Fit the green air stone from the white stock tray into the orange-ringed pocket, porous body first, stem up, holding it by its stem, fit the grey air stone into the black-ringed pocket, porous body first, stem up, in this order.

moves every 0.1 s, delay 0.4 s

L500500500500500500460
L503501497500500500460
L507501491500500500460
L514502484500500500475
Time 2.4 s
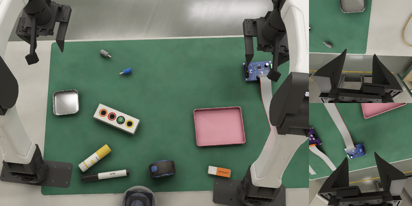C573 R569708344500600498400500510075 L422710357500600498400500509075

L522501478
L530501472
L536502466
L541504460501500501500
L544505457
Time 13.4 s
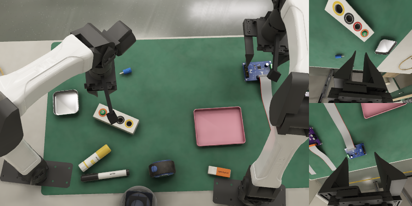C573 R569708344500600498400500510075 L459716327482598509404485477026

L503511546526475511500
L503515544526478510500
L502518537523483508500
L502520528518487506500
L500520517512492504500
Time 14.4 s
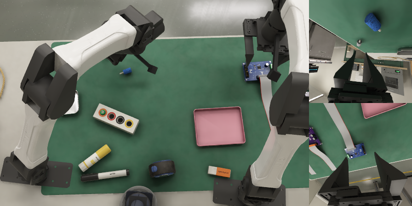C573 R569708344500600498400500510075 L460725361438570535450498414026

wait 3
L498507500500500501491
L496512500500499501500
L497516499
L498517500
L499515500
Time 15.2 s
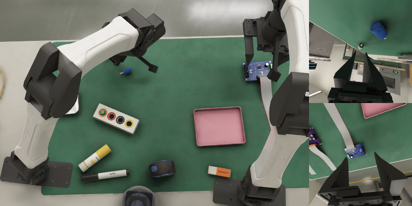C573 R569708344500600498400500510075 L460727363437569536451501413026

L499512500
L498508500
hold
hold
hold
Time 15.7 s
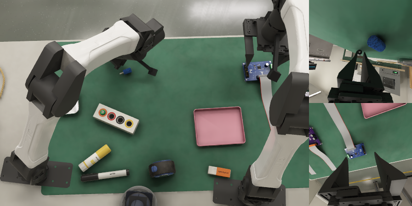C573 R569708344500600498400500510075 L460733362436569535452501412017

hold
hold
hold
L499503500500500500483
hold
L499503500
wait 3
L499494501
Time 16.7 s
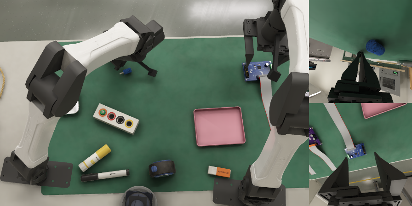C573 R569708344500600498400500510075 L459734362437569536452501412003

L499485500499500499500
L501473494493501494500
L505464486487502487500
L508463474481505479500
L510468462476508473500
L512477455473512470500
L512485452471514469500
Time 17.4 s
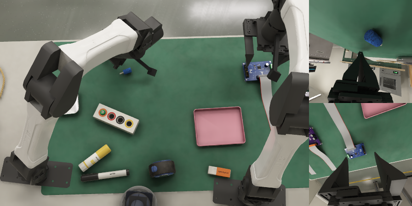C573 R569708344500600498400500510075 L459729361439572532451497413003

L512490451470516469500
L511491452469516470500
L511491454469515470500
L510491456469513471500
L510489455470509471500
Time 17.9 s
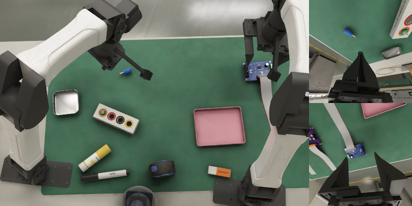C573 R569708344500600498400500510075 L464719345476597506437489423003

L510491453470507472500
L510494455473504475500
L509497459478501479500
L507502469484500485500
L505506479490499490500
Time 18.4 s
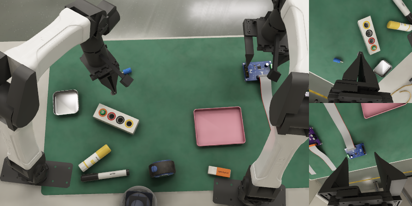C573 R569708344500600498400500510075 L468715325515592463419490443003

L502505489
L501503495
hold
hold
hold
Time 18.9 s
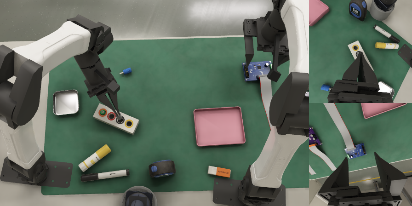C573 R569708344500600498400500510075 L472715311535572440416497446003

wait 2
L500501499501500500500
L500502498503500502500
L500503498504500503500
L500503498505501503500
L500504499504501503500
L500505500
L500505500502500501500
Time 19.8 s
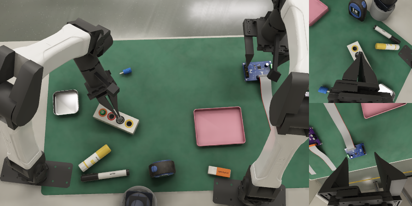C573 R569708344500600498400500510075 L472717310535573441416496446003

L500504500
hold
hold
hold
hold
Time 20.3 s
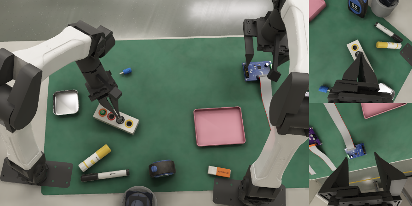C573 R569708344500600498400500510075 L472718310532576444416496446003

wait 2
L500502499
L500504499
L500505499
L500505500500500501500
L500507500
L500509499
hold
L499505499
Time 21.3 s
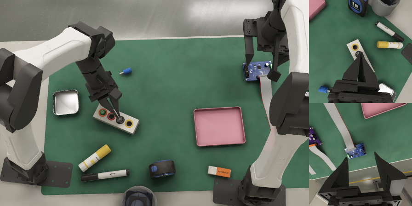C573 R569708344500600498400500510075 L472719310532577445416497446003

hold
hold
hold
L500506499
L500509499
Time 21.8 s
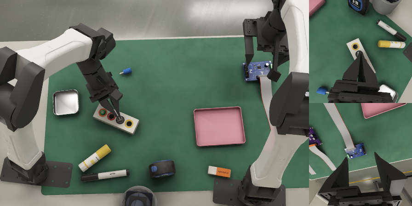C573 R569708344500600498400500510075 L472722310532577445416497446003

L499512499
L499512499
L500511499
L500509499500500501511
hold
hold
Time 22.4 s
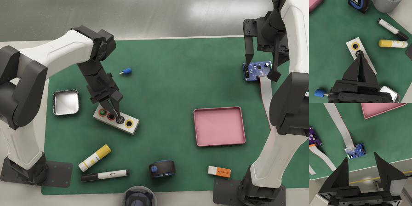C573 R569708344500600498400500510075 L472724310532577445416496446003

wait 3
L499497500
L498488500
L498476501503501502500
L498466505507501503500
L494465512511500505500
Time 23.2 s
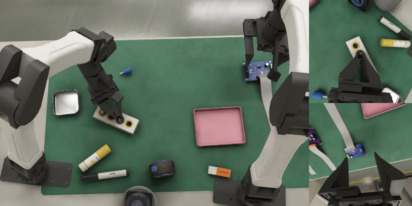C573 R569708344500600498400500510075 L472726310532577445416497446014

L491470516512500506500
L489477516511500506500
L490482515508500504500
L492488511505500503500
hold
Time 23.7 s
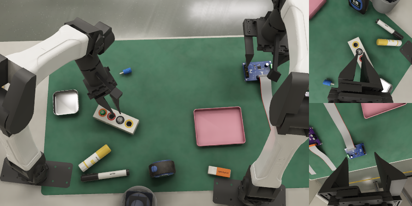C573 R569708344500600498400500510075 L470715312529582451416497446014

hold
hold
hold
hold
hold
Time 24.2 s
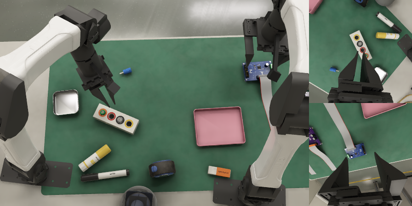C573 R569708344500600498400500510075 L467710317524587458416497446014

hold
hold
hold
hold
hold
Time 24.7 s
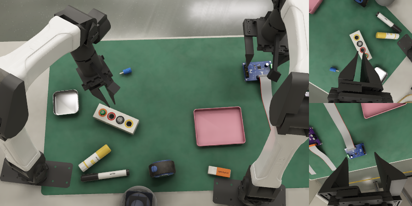C573 R569708344500600498400500510075 L467710317524587458416497446014

hold
hold
hold
hold
hold
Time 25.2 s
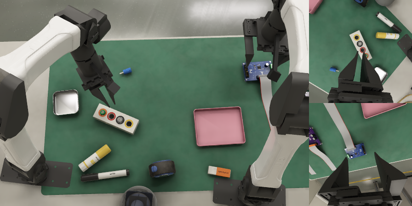C573 R569708344500600498400500510075 L467710317524587458416497446014

done
